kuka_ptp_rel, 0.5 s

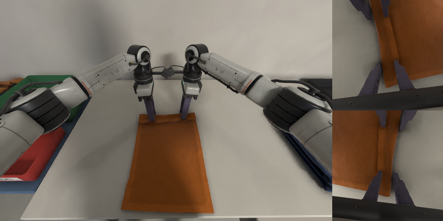R joints 78 10 -72 51 -100 97 130, 561 -75 843, -14 10 -98, 99 0 -14, 31. L joints 77 10 -72 55 -100 97 133, 555 63 843, -13 -11 -99, -99 0 13, 36. Torso joints 315. Base. Head 0 46. Camera 151 0 1285, 70 0 -72, 0 -100 0

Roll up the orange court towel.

R: PTP_REL {A1 -0.06, A2 -0.72, A3 -0.27, A4 -1.58, A5 0.01, A6 0.13, A7 -0.71}
L: PTP_REL {A1 -0.31, A2 -0.20, A3 -0.14, A4 -0.61, A5 -0.03, A6 -0.30, A7 -0.44}
